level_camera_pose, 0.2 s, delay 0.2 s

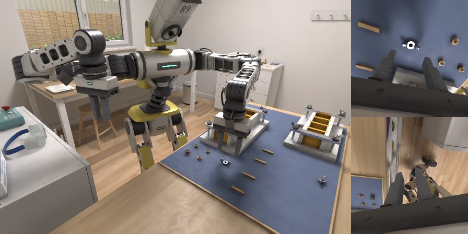R -219 251 537, 0 100 0, -93 0 36, 22. L 184 386 564, 0 100 1, -82 -1 58, 50. Base. Camera 452, 0 42 91, 100 -1 0
R445563384500600500407500536022 L546596391500600501418499558050 B500500500

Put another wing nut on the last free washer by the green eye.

L544602389500600500419500558050
